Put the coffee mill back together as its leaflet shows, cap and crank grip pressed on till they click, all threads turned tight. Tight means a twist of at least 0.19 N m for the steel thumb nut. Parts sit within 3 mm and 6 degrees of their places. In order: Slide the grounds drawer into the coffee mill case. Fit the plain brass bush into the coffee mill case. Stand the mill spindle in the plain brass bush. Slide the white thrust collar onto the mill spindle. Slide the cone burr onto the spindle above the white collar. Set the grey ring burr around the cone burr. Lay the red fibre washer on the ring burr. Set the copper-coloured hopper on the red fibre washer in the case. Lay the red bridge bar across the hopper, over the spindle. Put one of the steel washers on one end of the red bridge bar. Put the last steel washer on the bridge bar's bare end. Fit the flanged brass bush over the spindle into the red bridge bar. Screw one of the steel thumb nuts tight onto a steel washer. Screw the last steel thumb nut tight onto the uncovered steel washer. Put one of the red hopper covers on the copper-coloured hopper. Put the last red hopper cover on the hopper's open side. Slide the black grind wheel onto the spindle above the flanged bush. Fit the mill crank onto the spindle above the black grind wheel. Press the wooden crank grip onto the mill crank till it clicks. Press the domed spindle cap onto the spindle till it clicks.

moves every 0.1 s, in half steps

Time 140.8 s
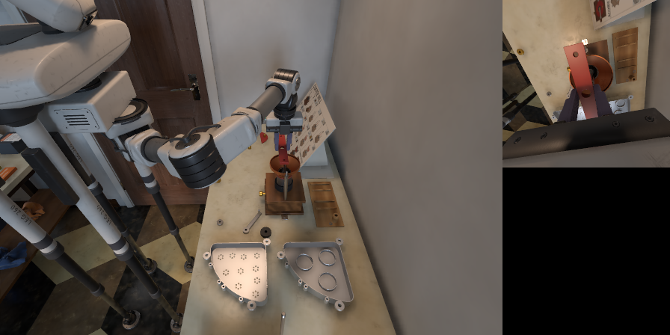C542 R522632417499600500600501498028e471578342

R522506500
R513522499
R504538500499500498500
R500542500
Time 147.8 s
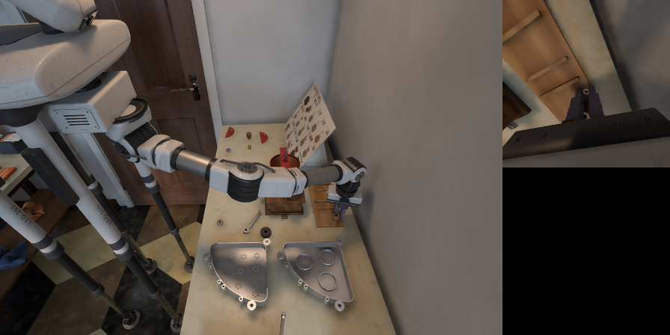C542 R575695393500600500596500473010e491617365

hold
hold
R500486500
R498466501
R493438505500498500500
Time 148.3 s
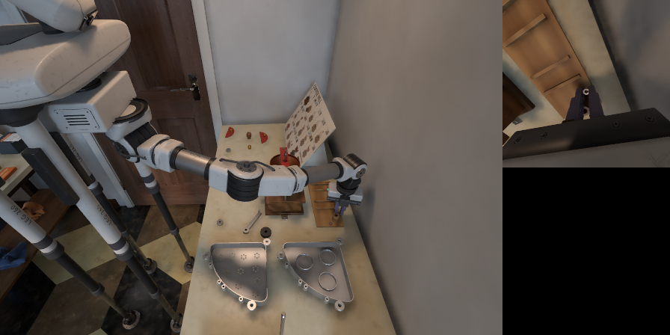C542 R575691393500600500596500473010e491615364

R485418512500496500500
R471412524501492502500
R457414533501486502500
R448416539501484502500
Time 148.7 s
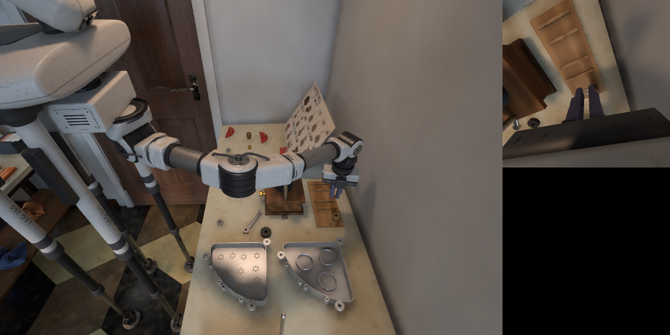C542 R567672399500600500598500481010e488605358

R447418539501484502500
R449418541500484500500
R449418541500484500500
R447418541501486502500
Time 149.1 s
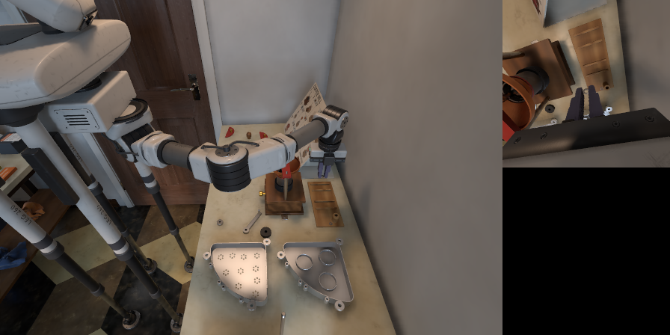C542 R556654408501600500600499492010e484594353

R447420541501486502500
R445422542501484502500
R442426545501482502500
R436438550500480500500
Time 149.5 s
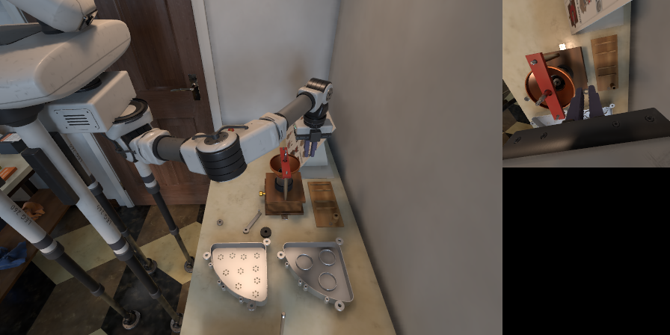C542 R544638418500600500600500505010e482585352

R429456557500476500500
R428486557501476502500
R431512554501480502500
R447522541503486501500
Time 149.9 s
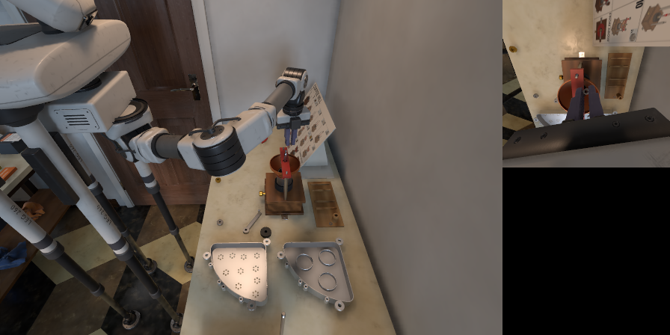C542 R528636430500600500598500521010e481581353

R467518525502490499500
R485510512
hold
hold
hold
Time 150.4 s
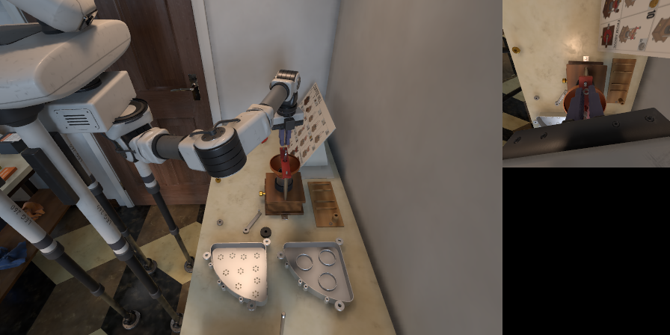C542 R525638432500600501597499524010e481582353

R500502500
R499508503
R499510503
R499510503498500501500
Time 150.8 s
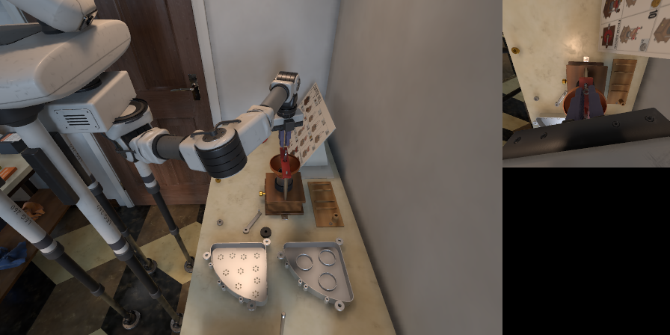C542 R525639432500600501597500524010e481583353

R499512503
R499512503
R499512503
R500512500
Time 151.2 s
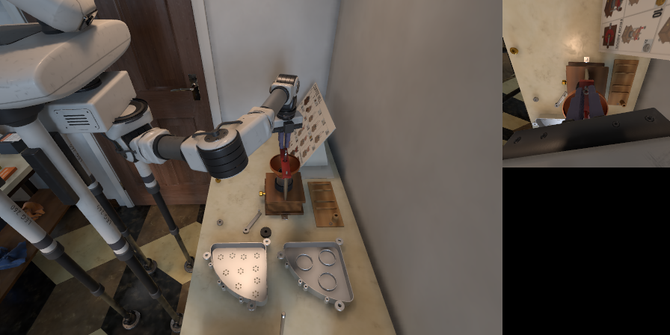C542 R525642433500600500597500524010e482583354

R500512500
R500510500
R500510500
R500510500
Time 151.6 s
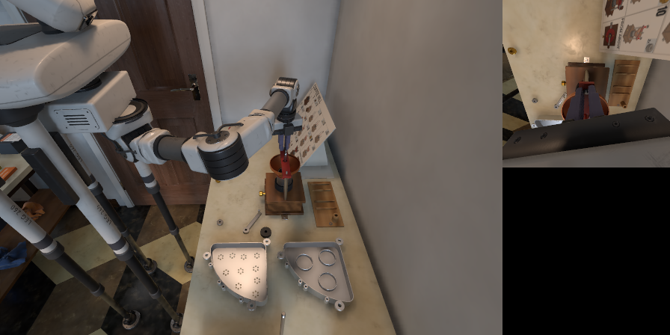C542 R525644433500600500597500524010e482585353

hold
R500502500
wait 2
R500500500500500500511
hold
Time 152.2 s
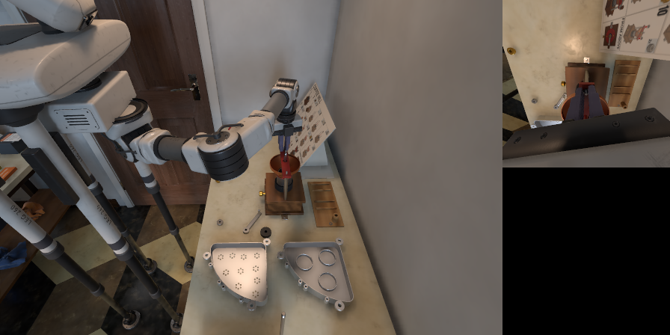C542 R525645433500600500597500524010e482585353

hold
hold
hold
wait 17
R502486499
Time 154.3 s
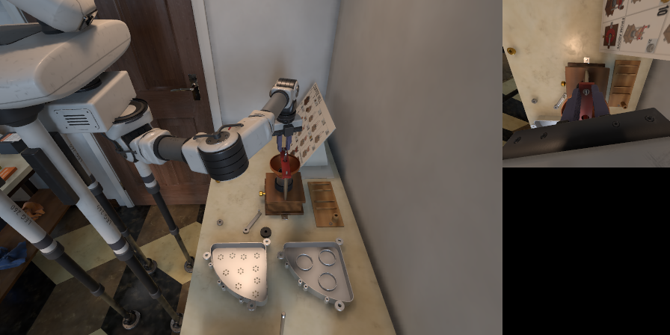C542 R525645433500600500597500524021e482585353

R505466496500502500503
R516442481500516500500
R529430463500534500500
R540436448500546500500
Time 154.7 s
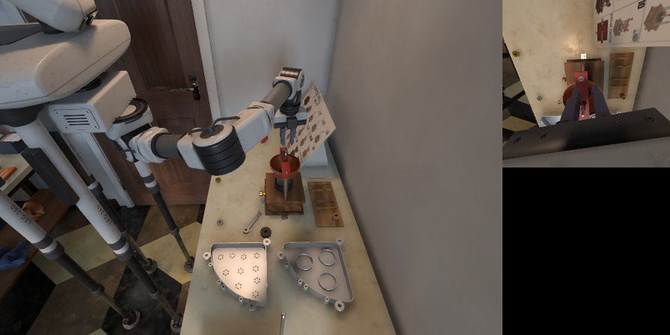C542 R528633429500600500599500511024e480580353

R546454442500554500500
R547488444498558501500
R547522444498560501500
R548550441500556500500
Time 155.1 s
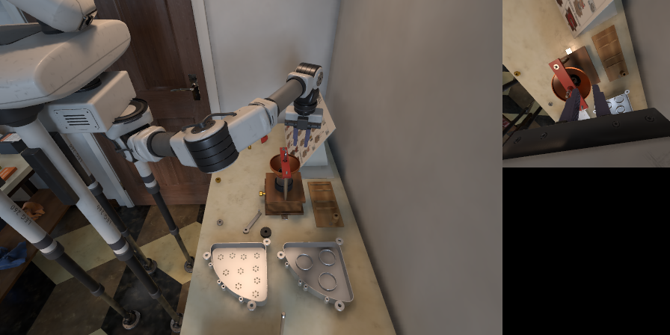C542 R538630416500600500595500469024e477577351

R548566439500552500500
R546576442500550500500
R544582447499550498500
R539586451497544499500
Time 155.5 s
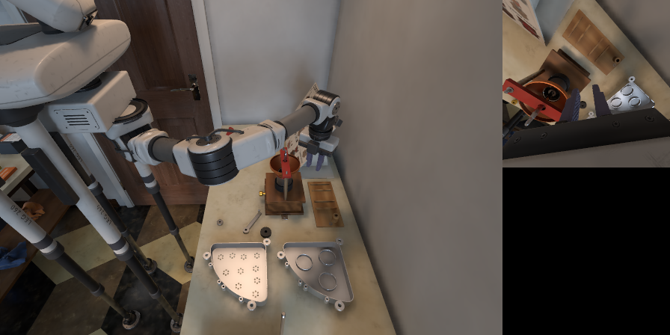C542 R549646404499600500576501435024e478584348

R535588457498538501500
R532592460500536500500
R532594460499536498500
R533594462499536498500
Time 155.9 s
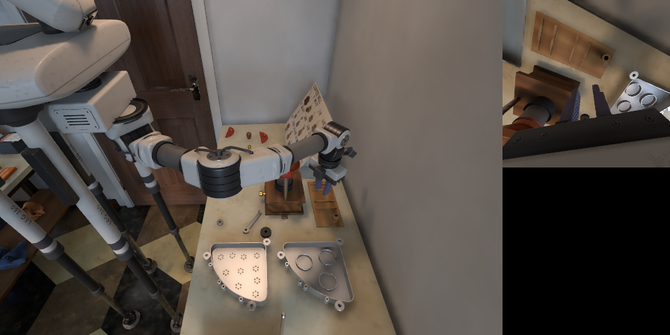C542 R555663395499600500558501418024e480594348

R531594463499536498500
R531592463499534498500
R527584464500532500500
R520564473500524500500
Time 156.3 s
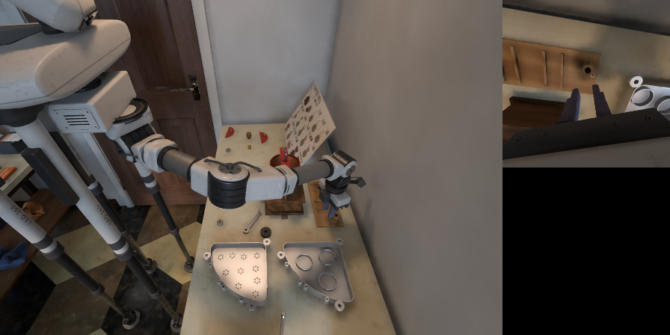C542 R563685386499600500531501405024e483606350

R515542484499516498500
R508518493499508498500
R501504497
hold
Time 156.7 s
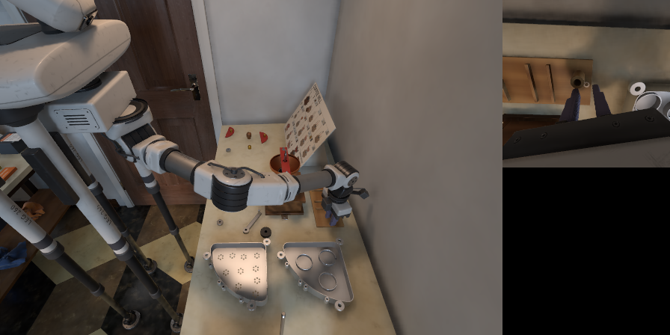C542 R564691383500600500524500403024e484609351

hold
R502512499
R504526499
R502526499
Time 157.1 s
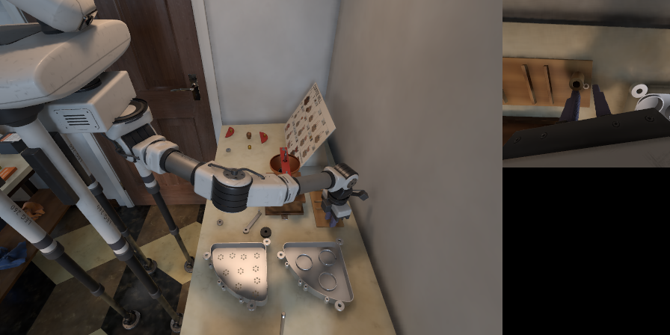C542 R565694383500600500524500403024e484610351

R499518498
R499508498
hold
R500504500498500501500
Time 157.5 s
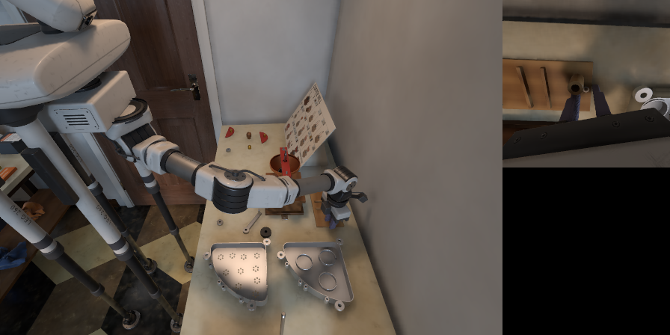C542 R565695383500600500524500403024e484612352

hold
R500504500500500500476
R500502500
hold
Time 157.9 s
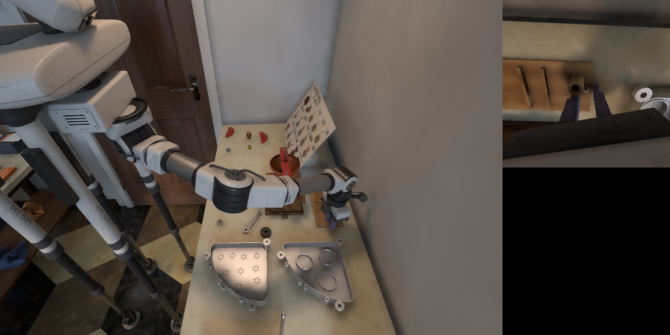C542 R565695383500600500524500403024e484611352

hold
hold
hold
hold
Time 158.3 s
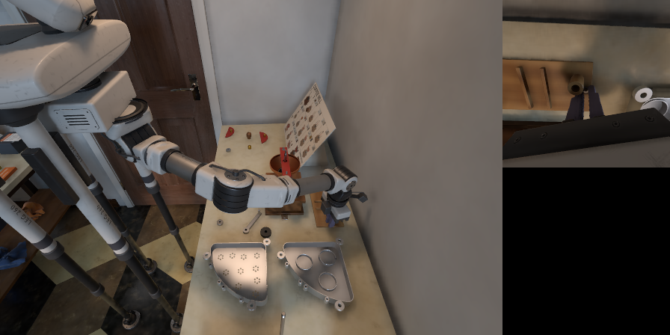C542 R565695383500600500524500403010e484611352

hold
R500486500
R498466501
R490434502500496500500
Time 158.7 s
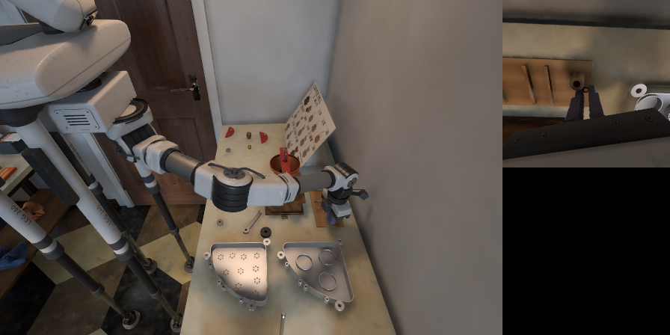C542 R564691383500600500524500403010e484609351

R479410508500492500500
R463402514500486500500
R447406518500482500500
R441408520501480502500
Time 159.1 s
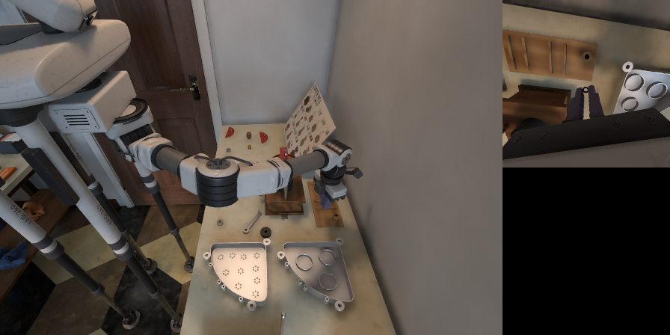C542 R555670387501600499535499406010e478597345

R439408521501478502500e466448472
R439408521501478502500e465452475
R439408521501478502500
R438410523501478502500
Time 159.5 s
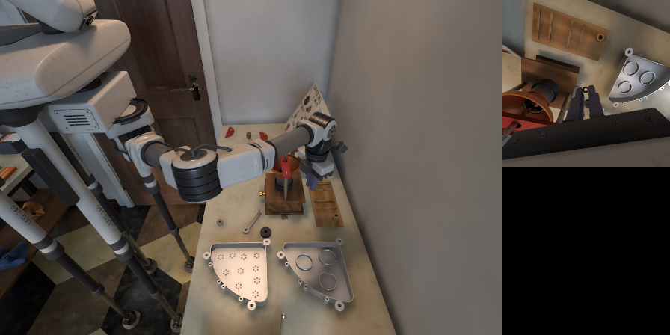C542 R542650391500600499550499413010e470585339

R435416525501478502500
R428434525501476502500
R424458526501472502500
R438482523501476502500
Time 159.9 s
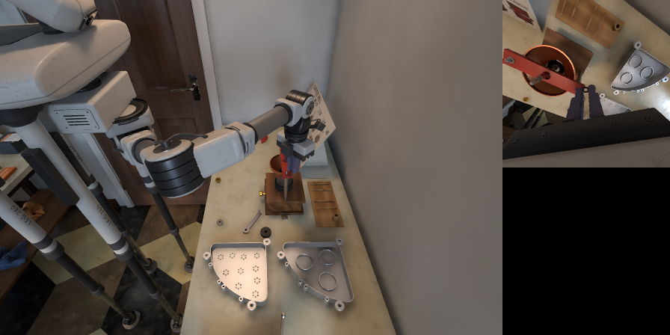C542 R527638397500600499565499424010e462577335

R461498515500484500500
R481504507500492500500
R494502502
hold
hold
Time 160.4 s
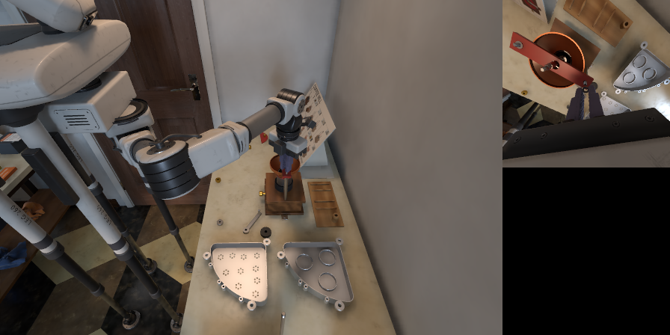C542 R523638399500600499569499428010e460576334

R501502502
R501508502
R503512501503500501500
R503512501
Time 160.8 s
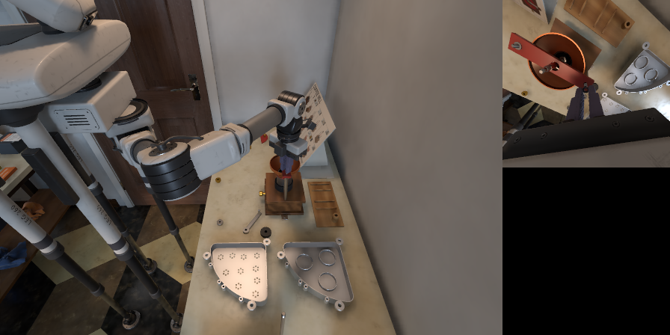C542 R523640399500600500569501428010e461577334

R503510503
R501510504
R501512502
R500512500
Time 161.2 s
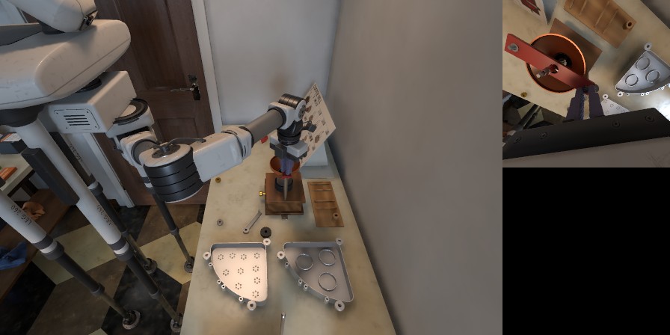C542 R524642399500600500569500428010e462578334

R500512500
R500498500
hold
hold
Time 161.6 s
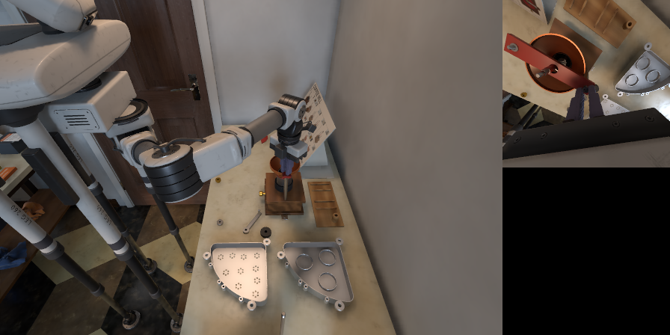C542 R524642399500600500569500428010e462578334

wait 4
R502502499499500498500
hold
hold
hold
R501502502
hold
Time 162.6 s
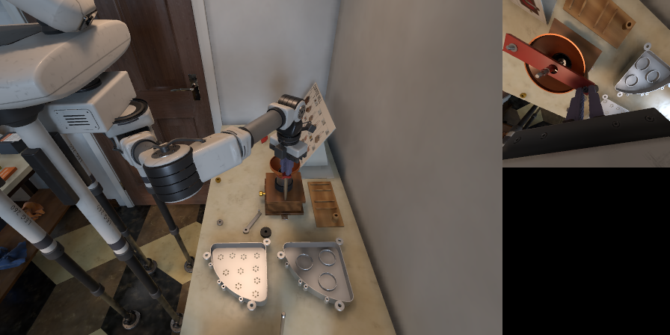C542 R524643399500600500569500428010e462578334

R500502500
hold
hold
R500504500
R500508500
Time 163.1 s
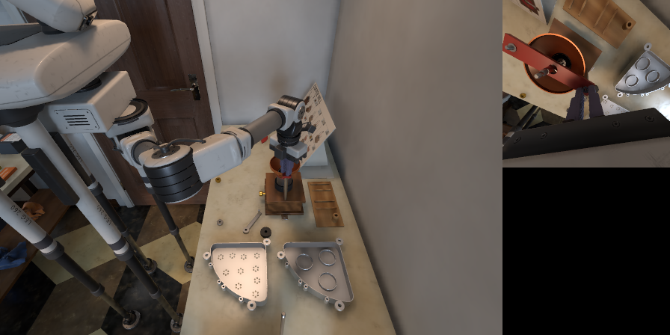C542 R524643399500600500569500428010e462578334

R500510500
R500508500
hold
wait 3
R500500500500500500511
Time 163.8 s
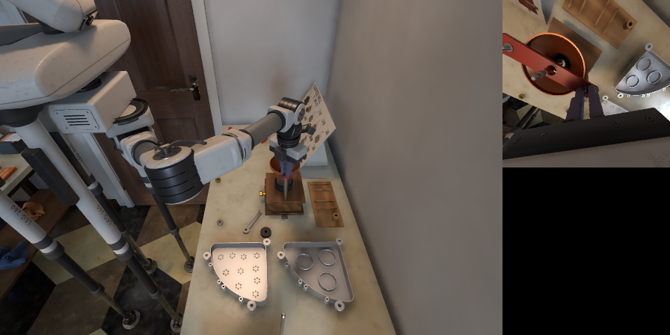C542 R524645399500600500569500428010e462579334

hold
hold
hold
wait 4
R500492500
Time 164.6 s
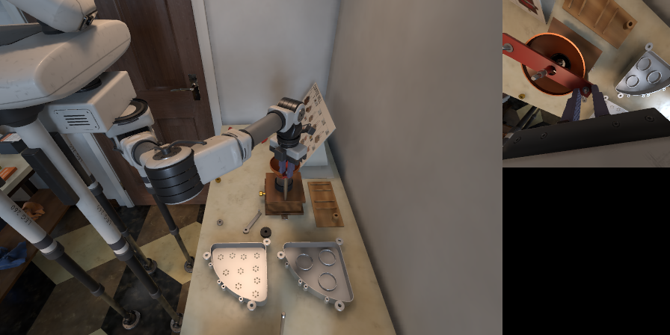C542 R524645399500600500569500428021e462579334

R500480500
R500466500
R500456500
R500462500e499492503
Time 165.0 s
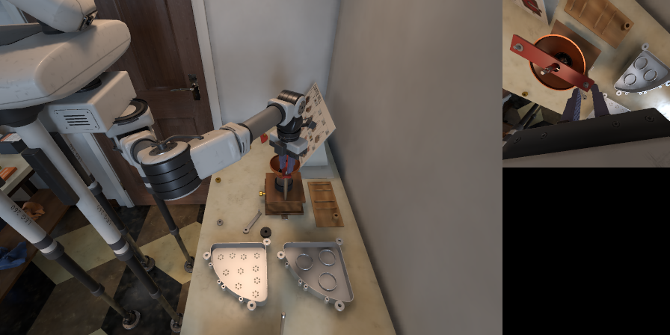C542 R524638399501600500569500428021e461576334

R500474500e502506499
hold
R502498499
hold
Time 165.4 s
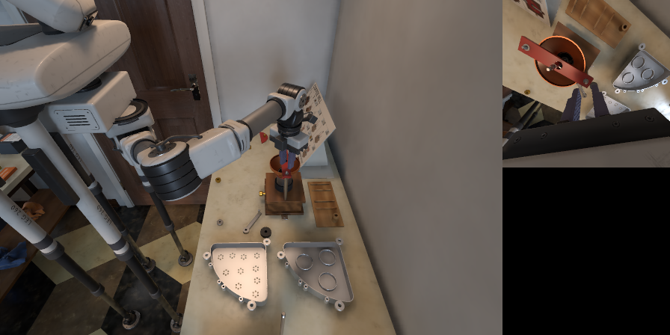C542 R524635399500600500569500428021e461577334

R500500500
B499501500
B492505501
B480512501
B466520502
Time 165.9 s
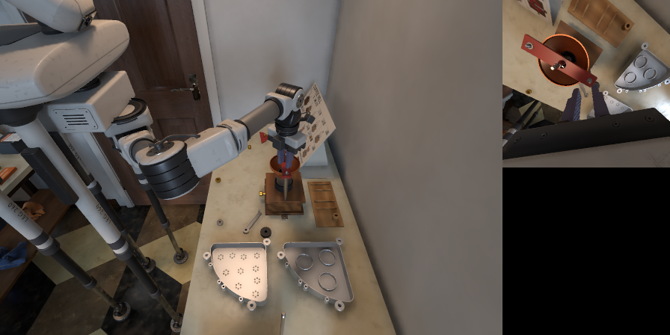C542 R521635402500600500569500428021e457577337

B457526503
B455527503
B460525503
B469519502
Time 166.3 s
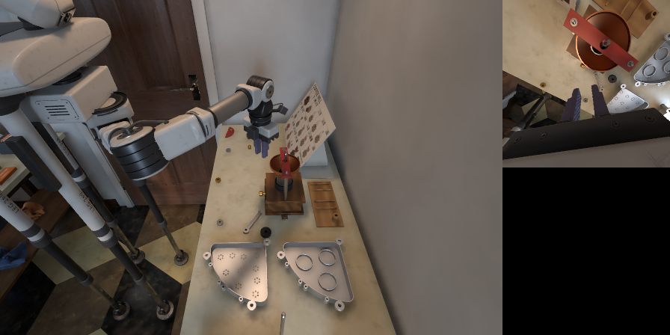C542 R504634414501600500570500428021e440577349

B483510501
hold
hold
hold
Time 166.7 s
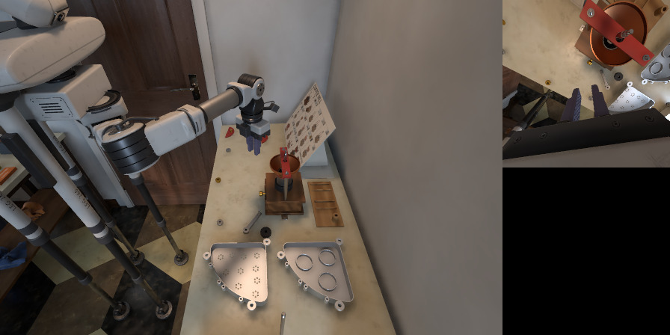C542 R498635418500600500570500429021e436577352

hold
hold
hold
hold
